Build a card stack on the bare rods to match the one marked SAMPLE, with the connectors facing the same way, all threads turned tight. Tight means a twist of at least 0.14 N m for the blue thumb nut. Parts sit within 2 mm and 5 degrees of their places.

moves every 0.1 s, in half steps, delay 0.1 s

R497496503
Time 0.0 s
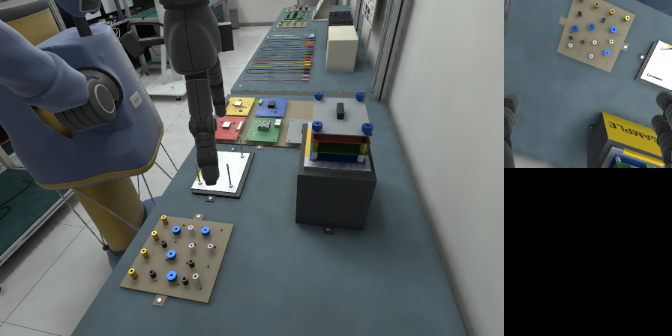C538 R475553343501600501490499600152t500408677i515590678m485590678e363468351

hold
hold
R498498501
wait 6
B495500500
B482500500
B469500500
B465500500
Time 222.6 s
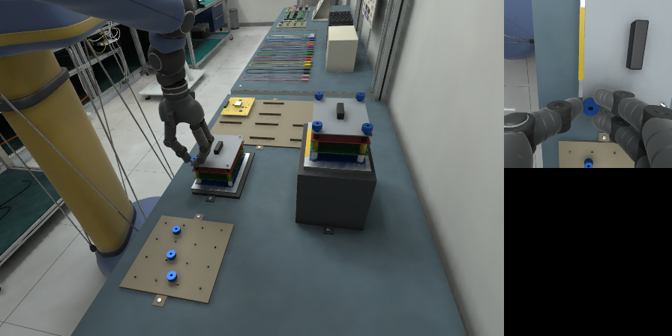C538 R448606402501600500597499476012t500482677i515517679m485517678e413474311

R497496503500498500500i500502500
R498496501500468500500
R497496499500430500500
R497496499500410500500i500500499e490496495
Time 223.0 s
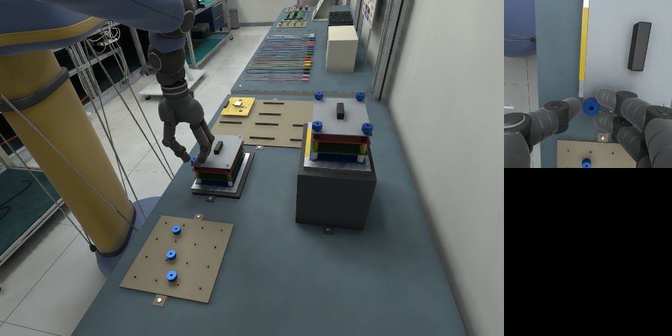C538 R448606402501600500600499492015t500480676i515519679m485518678e412474311

R498496501500404500500
R500494500499404498500e492492496
R500496500499406498500
R500496500500406500500
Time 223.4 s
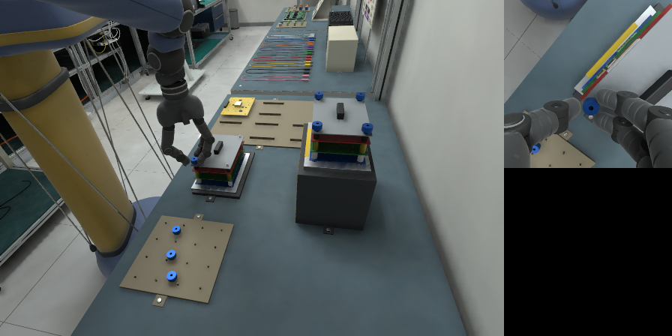C538 R448605402502600500580499560015t500480676i515519678m485518678e412473311

R500498500500406500500
R500498500500406500500e495494497
R500498500498406501500
R501496502500406500500
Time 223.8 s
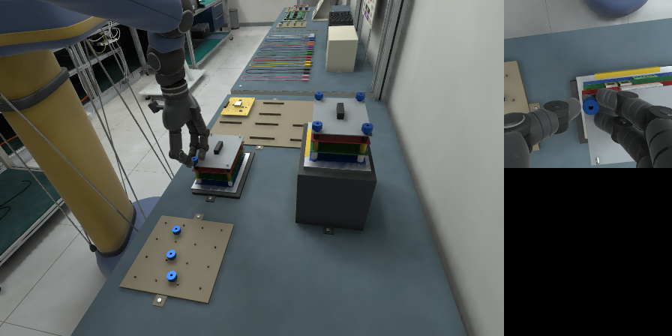C538 R448605401501600500521499598015t500480676i515519678m485518678e412472311

R501496504500404500500e497494497
R501496502499404498500
R501496504499404498500
R499498503500406500500e498496501
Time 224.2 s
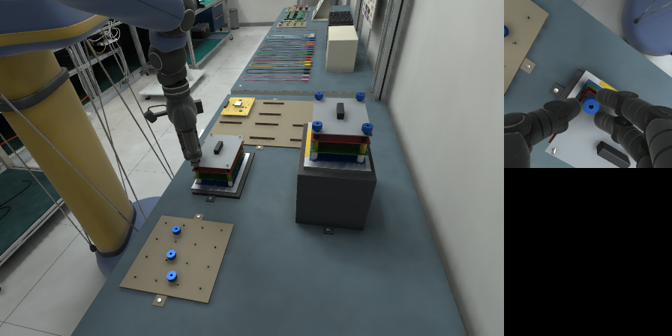C538 R449605401501600501452500587015t500480676i515519678m485518678e412472311

R499498504500406500500
R499498504500406500500
R499498504500406500500
R497496505499406498500e500494500
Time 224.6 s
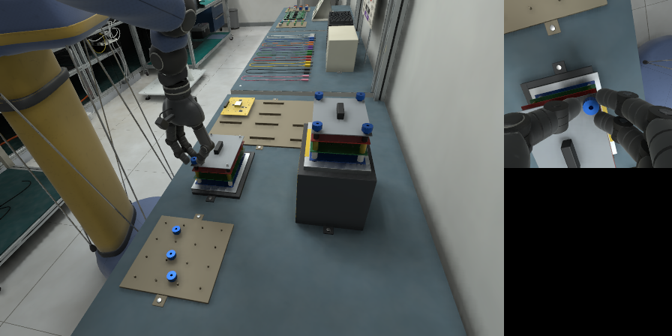C538 R450605402501600501406500534015t500480676i515519678m485518678e413471311

R497496505499406498500
R498496507500404500500
R496498506500404500500
R497498503500406500500e501496502
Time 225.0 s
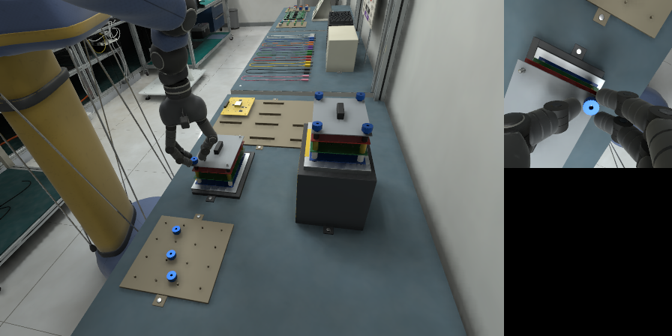C538 R449605403500600501407501464015t500480676i515519678m485518678e414471312

R497498503500404500500
R497496505499406498500
R495496504499406498500e497496499
R494496502500406500500
